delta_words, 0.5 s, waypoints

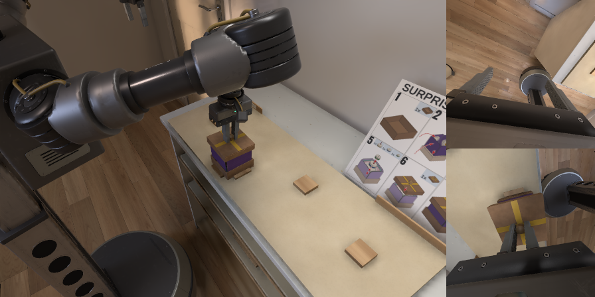R -33 561 665, -9 100 2, -85 -6 -52, 17. L -387 396 1242, 0 100 0, 67 0 -75, 110. Camera 693, -7 67 74, 100 10 0

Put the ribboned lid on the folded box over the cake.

R left 2 down 16 away 1 tipnear 1 tipright 4 close 8 L right 0
